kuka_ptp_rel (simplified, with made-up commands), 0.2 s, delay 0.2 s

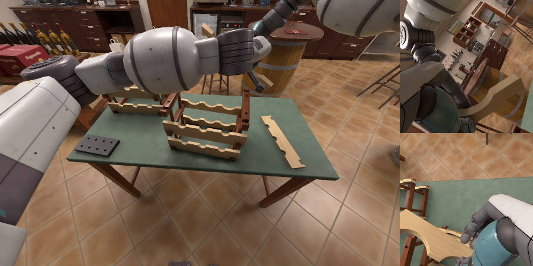R joints 129 39 -94 75 123 -79 62, 802 -99 378, -55 64 -54, 70 -1 -72, 26, tips 21 33 153, 30 79 154, 6 79 155. L joints 110 26 -79 116 20 -70 47, 758 -135 354, 66 0 -75, -58 64 -51, 8, tips 22 -42 153, 29 -70 155, 5 -70 155. Torso joints 442. Base. Head 5 50. Camera 211 6 592, 64 5 -77, 8 -100 0

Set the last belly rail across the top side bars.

R: PTP_REL {A1 0.13, A2 -0.26, A3 0.33, A4 -1.57, A5 0.17, A6 -1.08, A7 -0.88}
R: GRIP(40.0)
R: SET_thumb({thumb_x 0.0, thumb_y -5.3, thumb_z -0.1})
R: SET_index({index_x 0.0, index_y 7.3, index_z 0.0})
R: SET_middle({middle_x 0.0, middle_y 8.3, middle_z 0.0})
L: GRIP(0.0)
